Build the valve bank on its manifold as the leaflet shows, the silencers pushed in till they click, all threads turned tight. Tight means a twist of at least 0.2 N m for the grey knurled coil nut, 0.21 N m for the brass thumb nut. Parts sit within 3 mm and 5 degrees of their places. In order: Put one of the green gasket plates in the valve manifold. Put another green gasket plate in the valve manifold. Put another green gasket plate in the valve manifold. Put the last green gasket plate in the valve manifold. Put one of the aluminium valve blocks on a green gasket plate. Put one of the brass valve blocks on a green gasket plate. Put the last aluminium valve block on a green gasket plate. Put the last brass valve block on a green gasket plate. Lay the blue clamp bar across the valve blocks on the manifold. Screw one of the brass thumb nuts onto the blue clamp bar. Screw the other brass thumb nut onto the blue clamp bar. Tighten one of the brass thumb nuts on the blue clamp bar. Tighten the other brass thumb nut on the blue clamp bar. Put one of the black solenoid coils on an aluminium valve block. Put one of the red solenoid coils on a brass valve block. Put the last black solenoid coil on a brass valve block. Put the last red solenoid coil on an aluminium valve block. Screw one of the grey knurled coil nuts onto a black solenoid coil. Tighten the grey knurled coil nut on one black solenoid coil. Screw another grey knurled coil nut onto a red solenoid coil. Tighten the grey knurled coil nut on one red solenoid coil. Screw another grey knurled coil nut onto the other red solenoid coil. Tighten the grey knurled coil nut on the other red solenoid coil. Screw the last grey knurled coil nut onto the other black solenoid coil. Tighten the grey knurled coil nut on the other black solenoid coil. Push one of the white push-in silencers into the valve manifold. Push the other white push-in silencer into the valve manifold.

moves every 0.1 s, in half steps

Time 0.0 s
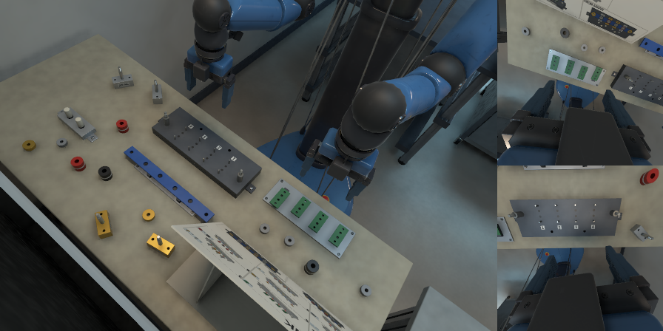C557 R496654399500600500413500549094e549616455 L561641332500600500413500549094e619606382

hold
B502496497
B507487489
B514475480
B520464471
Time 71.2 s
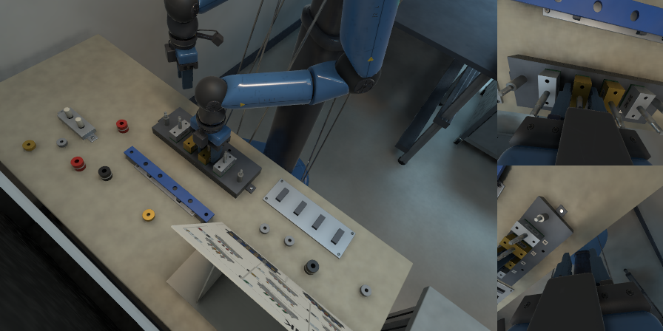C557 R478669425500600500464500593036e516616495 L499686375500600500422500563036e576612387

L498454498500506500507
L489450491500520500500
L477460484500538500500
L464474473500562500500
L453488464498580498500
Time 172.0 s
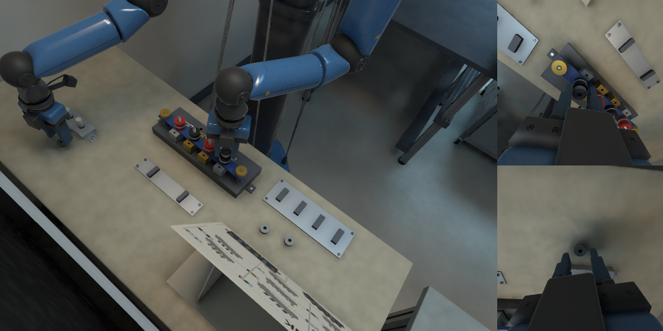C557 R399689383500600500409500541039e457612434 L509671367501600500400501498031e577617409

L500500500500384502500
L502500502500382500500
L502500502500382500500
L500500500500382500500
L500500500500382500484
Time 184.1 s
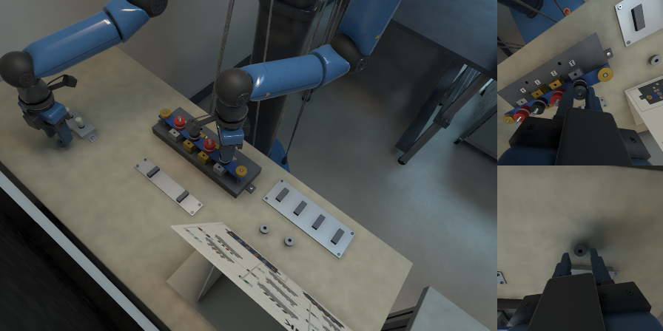C557 R399689383500600500409500541039e457612434 L509672367500600500515500401025e578617409

L500500500500610500500
L500500500500618500500
L500498500500618500500
L500500500500618500500
L500500500500618500500
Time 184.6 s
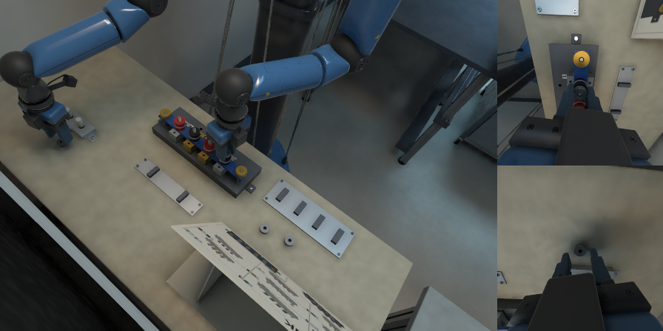C557 R399689383500600500409500541039e457612434 L510672367501600500419501442024e577617409

L500500500500618502500
L500500500500618502500
L500500500500616500500
L500500502500618500500
L500500502500618500500
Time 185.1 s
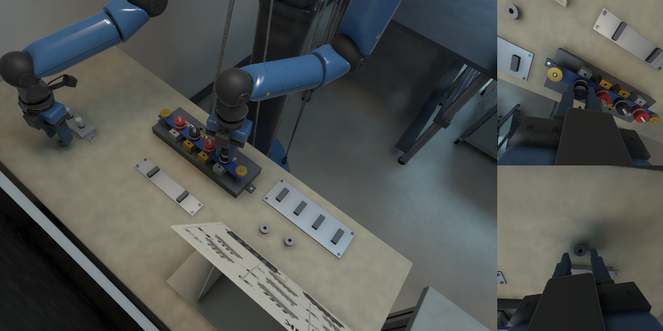C557 R399689383500600500409500541039e457612434 L510672367500600500412501547024e578617409

L500500500500618500500
L500500500502618500500
L500500500500618500500
L500500500500618500500
L500500500502618500500
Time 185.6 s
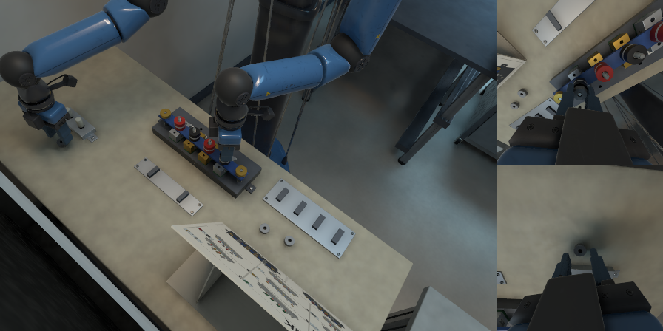C557 R399689383500600500409500541039e457612434 L510672367500600500504500600024e578617409

L500500500500618500500
L500500500500620500500
L500500500500622500500
L500500500500620500500
L500500500500620500500
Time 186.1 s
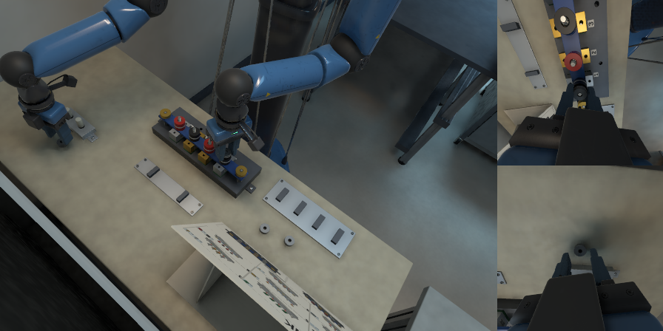C557 R399689383500600500409500541039e457612434 L510672367500600500592500540026e578617409

L500500500500622500500
L500500502500622500500
L500500502500620500500
L500500500500612500500
L500500500500570500500
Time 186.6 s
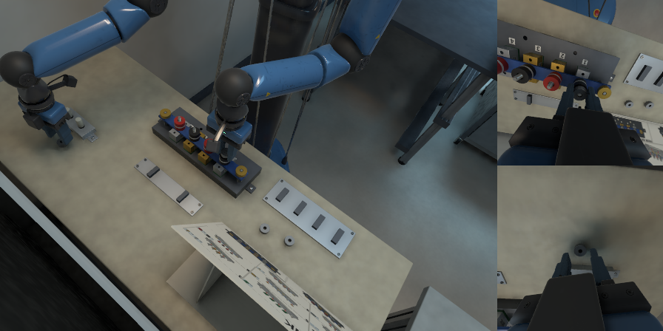C557 R399689383500600500409500541039e457612434 L510672367501600500578500437025e578617409

L500500500500528500500
hold
hold
L500500500500502500510
L500498500
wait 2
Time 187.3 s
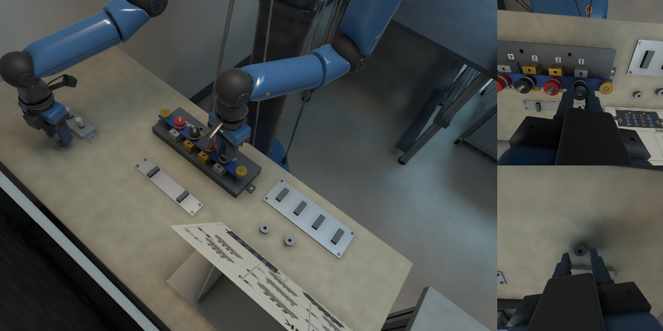C557 R399689383500600500409500541039e457612434 L510672367501600500570500428024e578617409

hold
hold
hold
hold
L500478500500498500500
L502458498500492500505
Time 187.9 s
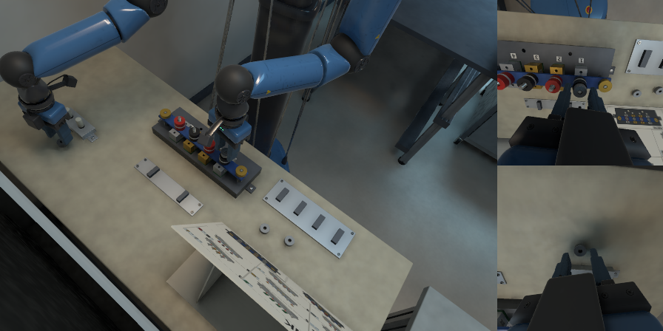C557 R399689383500600500409500541039e457612434 L510670367500600500570500428034e578617409

L507460491500478500500
L514474481500460500500
L521492472500438500500
L525506462500422500500
L530514458500414500500
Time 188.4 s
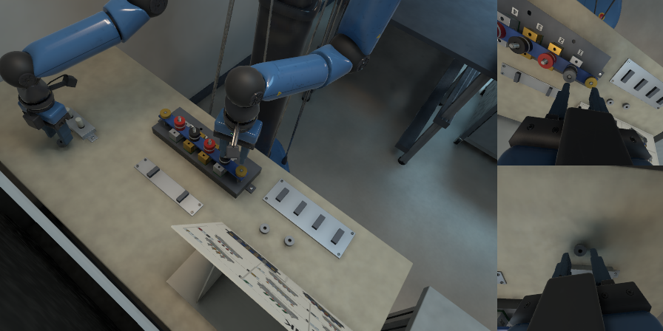C557 R399689383500600500409500541039e457612434 L515665360500600500597500475039e577617408

L528518458500412500500
L530520460500412500500
L528518460500414500500
L530518460500412498500
L528518460498412498500
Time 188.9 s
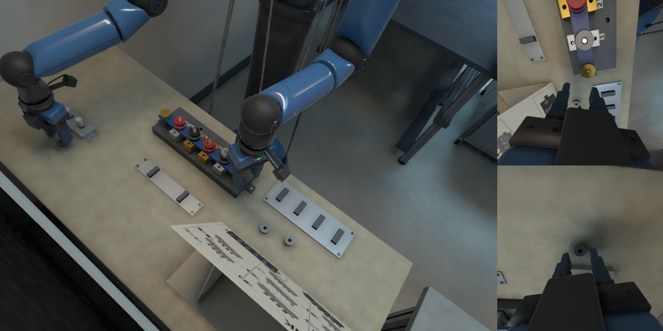C557 R399689383500600500409500541039e457612434 L522670350500600501587500549039e577617407

L528518460498412500500
L528516458500412500500
L528518458500412500500
L530518460498412500500
L530518460498412500500
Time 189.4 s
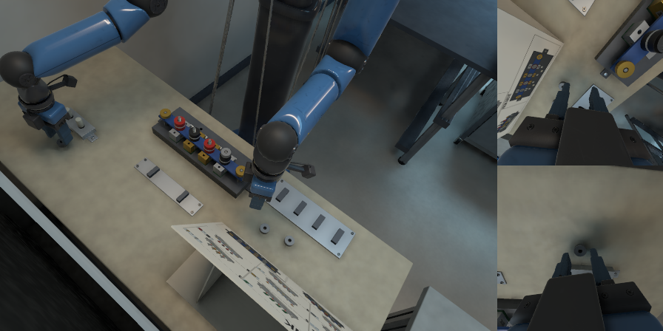C557 R399689383500600500409500541039e457612434 L531676337500600500513500599039e575617405

L528518460500414500500
L528520460500416500500
L525526464500422498500
L519534472500440498500
L514540481498458500500
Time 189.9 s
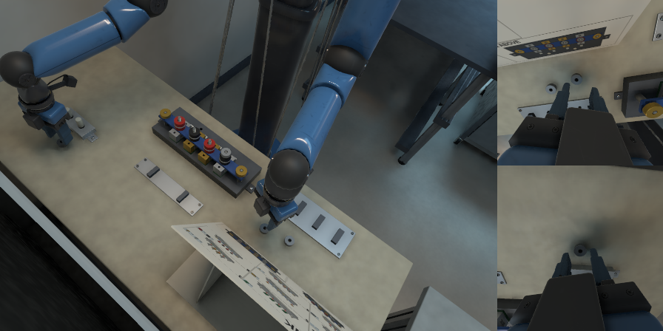C557 R399689383500600500409500541039e457612434 L537683328500600501450500586039e573616399

L507538491498478500500
L502530498
L500516500
hold
hold
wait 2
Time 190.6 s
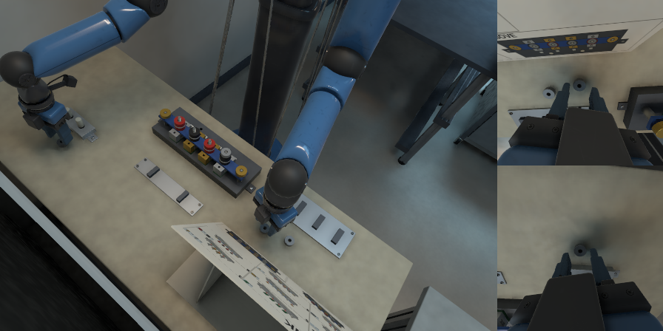C557 R399689383500600500409500541039e457612434 L538689327501600500441500581039e572616398

L498506498
L497512494
L498518496
L500522498
L500520498500498502500
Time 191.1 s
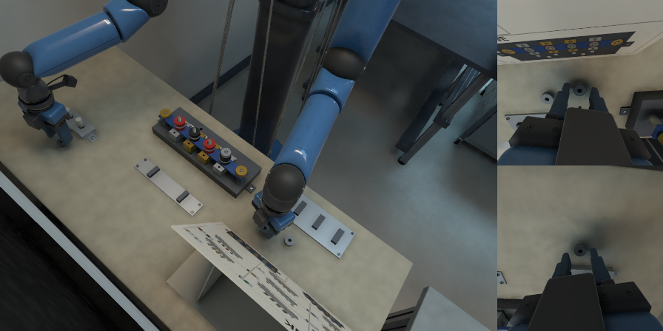C557 R399689383500600500409500541039e457612434 L537693326501600500442500581039e572616396

L500514500
L500506500500500500500
hold
L500500500
L500500502500500500475
hold
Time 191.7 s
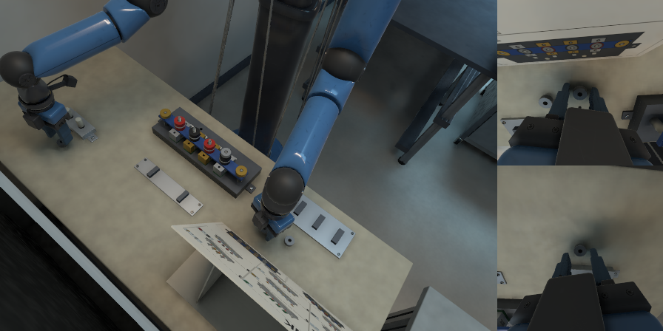C557 R399689383500600500409500541039e457612434 L537695326500600500441500581039e571616396

L500500500
hold
hold
hold
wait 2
L500476502
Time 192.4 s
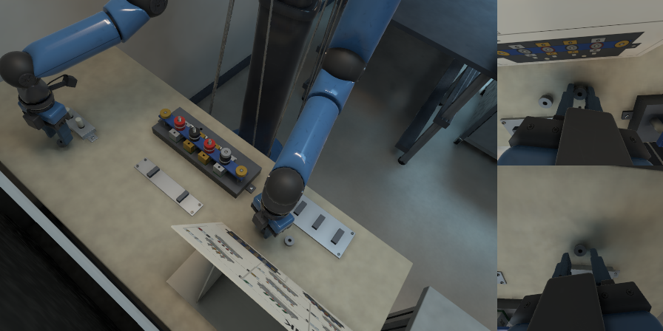C557 R399689383500600500409500541039e457612434 L537695326500600500441500581025e571616395

L498452504500496500500
L491442513500480500500
L482440525500462500500
L470448542500438500500
L459458553502420500500
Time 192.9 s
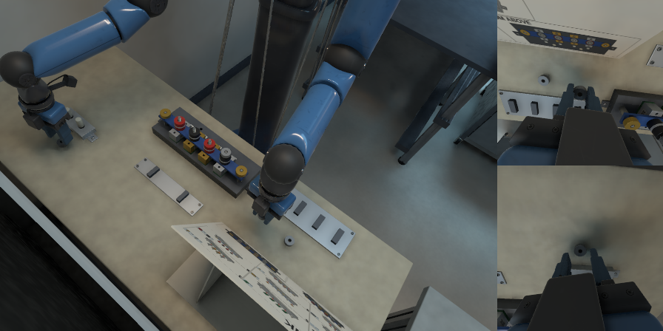C557 R399689383500600500409500541039e457612434 L533681331500600499420501561025e573617401

L455464558502412500500
L455464556502412500500
L457464558502410502500
L457464558500410502500
L457466556500412500500
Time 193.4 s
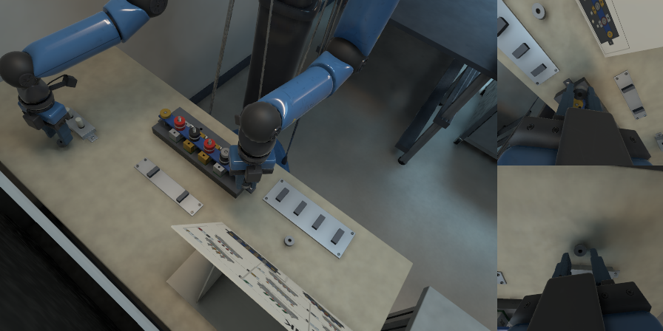C557 R399689383500600500409500541039e457612434 L521671347500600499402500481025e575617406

L457466558502412500500
L455464558502410502500
L455464556502410502500
L457464556502412500500
L457464558502412500500
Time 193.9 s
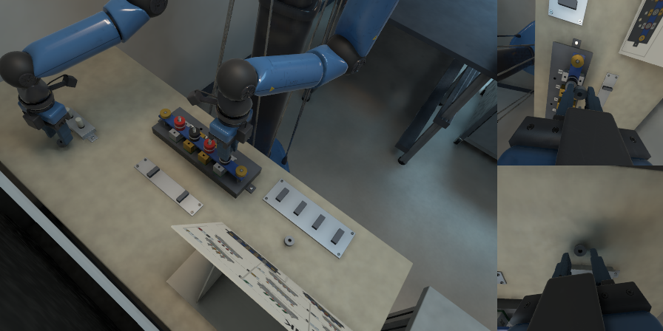C557 R399689383500600500409500541039e457612434 L509661363500600500450500414025e574617406

L457468554500414500500
L459474551500420500500
L468494539502438500500
L479518528502456500500
L489528515500476502500
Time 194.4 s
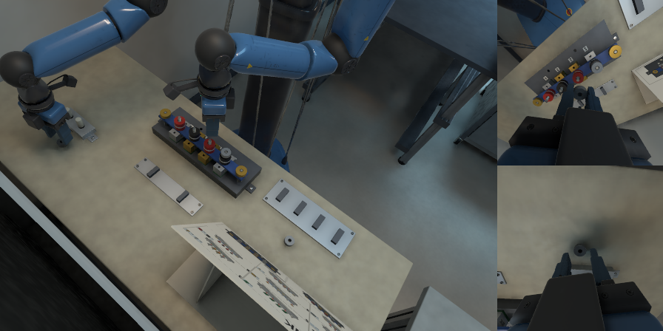C557 R399689383500600500409500541039e457612434 L500657374501600500509500400025e571617406

L498528504500492502500
L502518500
hold
hold
hold
hold
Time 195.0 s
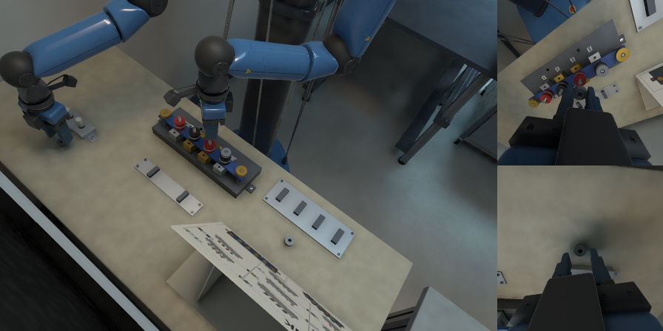C557 R399689383500600500409500541039e457612434 L499662376500600500516500401025e572617406

L500518500
L500536500
L500536502
L500528502
L500522500
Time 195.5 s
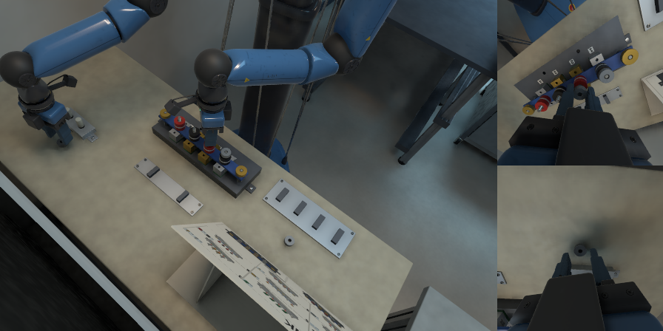C557 R399689383500600500409500541039e457612434 L499669376500600500516500401025e572617406

L502516500500508500500
L500508500500550500500
L500502500500594500500
L500502500500612500500
L500502500500618500500
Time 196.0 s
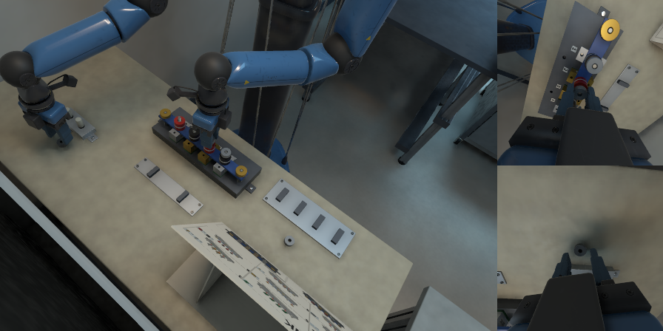C557 R399689383500600500409500541039e457612434 L499671376500600500449500414025e572617407

L500502500500620500500
L500502500500618500500
L500502500500618500500
L500502500500620500500
L500502500500618500500
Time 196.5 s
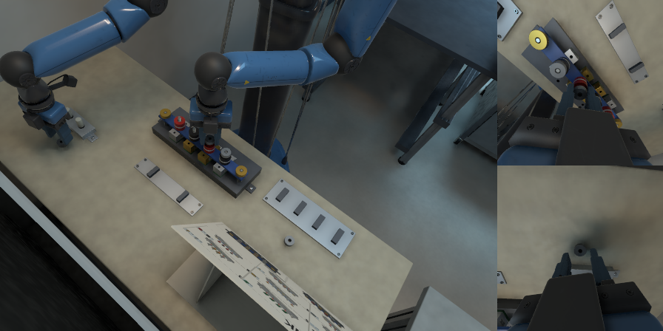C557 R399689383500600500409500541039e457612434 L499671376500600500400500498025e572617407

L500502500500618500500
L500502500500618500500
L500502500500618500500
L500502500500620500500
L500502500500618500500
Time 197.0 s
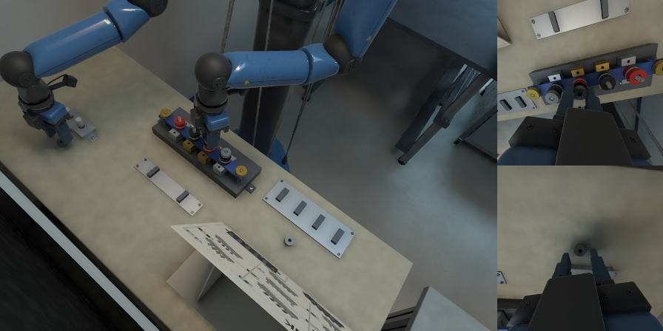C557 R399689383500600500409500541039e457612434 L499671376500600500455500589025e572617407

L500502500500618500500
L500502500500618500500
L500502500500618500500
L500502500500620500500
L500502500500618500500
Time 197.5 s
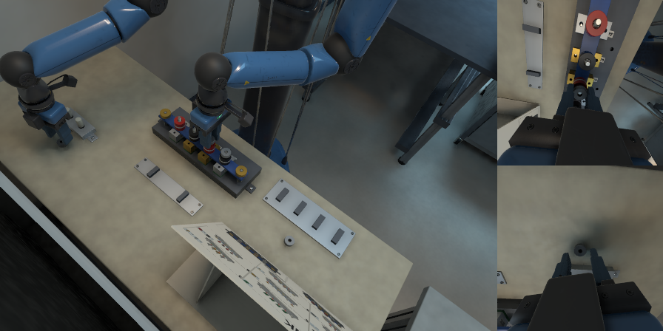C557 R399689383500600500409500541039e457612434 L499671376500600500569500572025e572617407

L500502500500618500500
L500502500500620500500
L500502500500620500500
L500502500500618500500
L500500500500618500500
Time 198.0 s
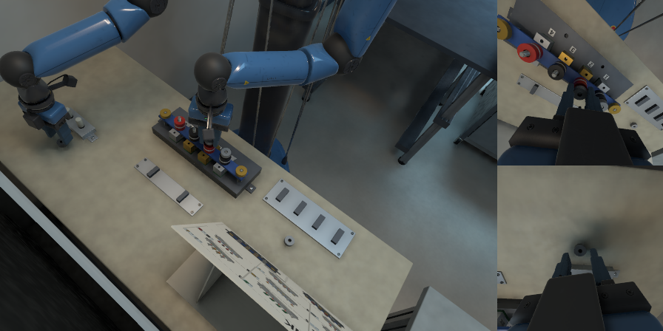C557 R399689383500600500409500541039e457612434 L499671376500600500595500469025e572617406

L500500500500618500500
L500500500500610500500
L500500500500568500500
hold
L500500500500504502500
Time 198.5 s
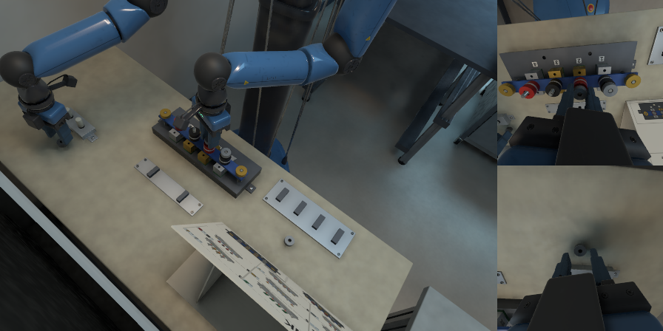C557 R399689383500600500409500541039e457612434 L499671376500600500558500418025e572617407

hold
L500500500500500500500
L500500500500500500510
L500500500500498500506
L500500500500490500500
L500500500500450500500
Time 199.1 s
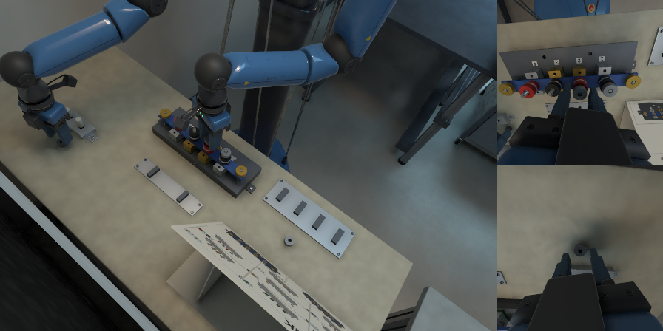C557 R399689383500600500409500541039e457612434 L499671376500600500560500420031e572617407

L500500500500406500500
L500500500500386500500
L500500500500382500500
L500500500500382500500
L500500502500382500500
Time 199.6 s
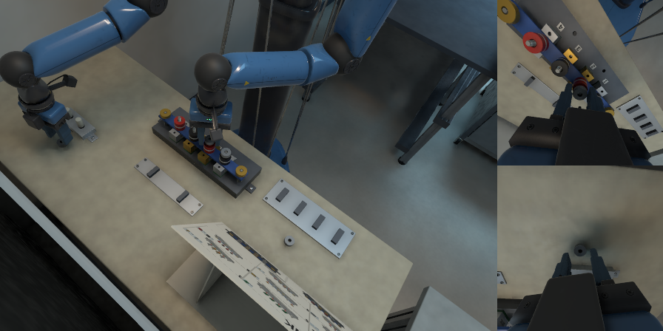C557 R399689383500600500409500541039e457612434 L499671376500600500600500498031e572617407

L500500502500382500500
L500498500500382500500
L502498500500384500500
L502500500500384500500
L500500500500382500500
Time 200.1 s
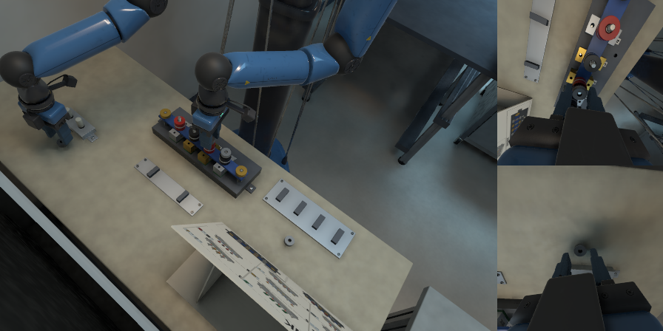C557 R399689383500600500409500541039e457612434 L499671376500600500535500594031e573617407

L500500500500382500500
L500500500502382500500
L500500500502384500500
L500498500500384500500
L500500500500382500500
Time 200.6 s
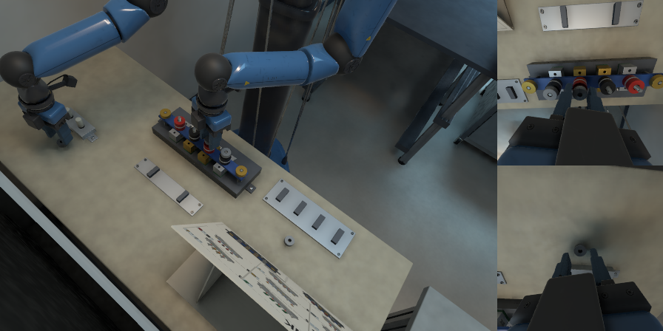C557 R399689383500600500409500541039e457612434 L499671376500600500431500572031e572617407

L500500500500382500500
L500500500500382500500
L500498500500382500500
L500500500500382500500
L500500500500384500500
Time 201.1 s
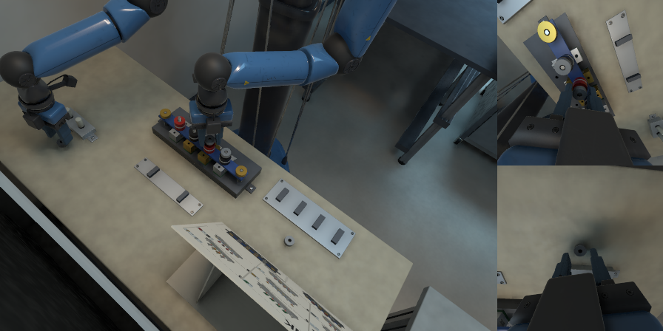C557 R399689383500600500409500541039e457612434 L499671376500600500405500468031e572617407

L500500502500384500500
L500498500500382500500
L500498500500382500484
L500500500500382500500
L502500500500398500500
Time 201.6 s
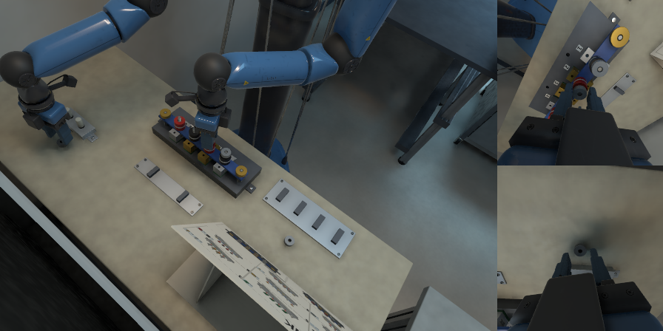C557 R399689383500600500409500541039e457612434 L499671376500600500487500401027e572617406

L502500500500482500500
L500500500500572500500
L500500500500612500500
L500500500500618500500
L500500500500618500500
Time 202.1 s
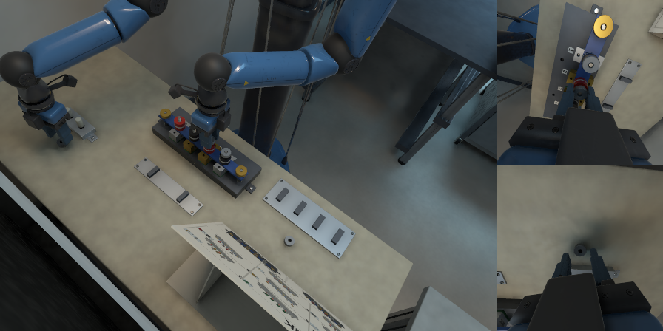C557 R399689383500600500409500541039e457612434 L499671376500600500449500414025e572617406

L500500500500618500500
L500500500500616500500
L500500500500618500500
L500500500500618500500
L500500500500618500500
